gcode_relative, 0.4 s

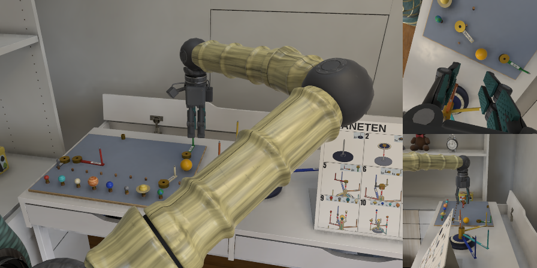R 776 -299 183, 0 -1 -100, 100 5 0, 47. Camera -195 -419 669, 88 10 -46, 11 -99 0

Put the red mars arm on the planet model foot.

G91 G1 X9.7 Y95.6 Z-11.7 A-0.4 B-0.4 C1.6 S46.6
